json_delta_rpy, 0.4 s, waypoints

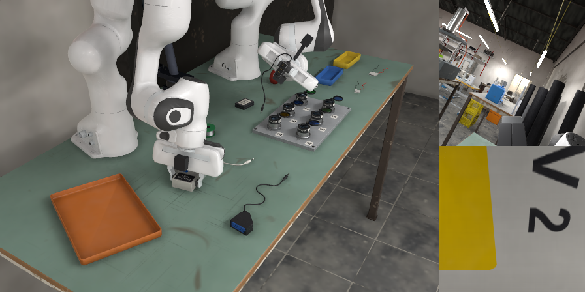R 375 -386 878, 5 -22 -97, 97 25 -1, 60. L 488 -76 1138, 32 -88 35, -88 -14 46, 20. Camera 1097 -1201 1659, -51 68 -53, 80 60 0

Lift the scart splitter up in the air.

{"right": {"position": {"x": 2.4, "y": 1.0, "z": 36.8}, "grip": 0.62}, "left": {"position": {"x": 0.2, "y": 0.2, "z": 0.2}, "grip": 0.00}}
